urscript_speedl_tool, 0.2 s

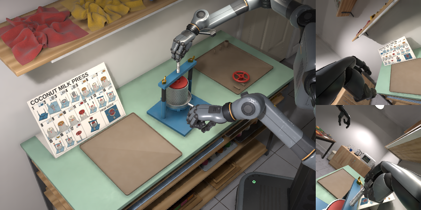R 95 1122 1444, -31 88 -35, -59 -47 -66, 13, tips 13 32 122, 25 63 124, 6 60 123, -13 40 64. L 133 1004 911, -33 94 7, 92 34 -20, 24, tips 17 -18 124, 26 -74 125, 6 -44 75, -13 -40 66. Base. Camera 2236, 0 70 71, 100 0 0

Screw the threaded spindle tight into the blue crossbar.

speedl(in_tool([0.008, 0.004, 0.002, -0.01, -0.65, 1.20]), a=5) # right
rq_move(255) # right
set_thumb([0.004, 0.008, -0.006]) # right
set_index([0.000, -0.006, -0.002]) # right
set_middle([0.000, 0.000, 0.000]) # right
set_ring([0.000, 0.000, -0.008]) # right
speedl(in_tool([0.000, 0.000, 0.000, 0.00, 0.00, 0.00]), a=5) # left
rq_move(190) # left
set_thumb([0.000, 0.000, 0.000]) # left
set_index([0.000, 0.000, 0.000]) # left
set_middle([0.000, 0.000, 0.000]) # left
set_ring([0.000, 0.000, 0.000]) # left
set_base([0.000, 0.000, 0.00])
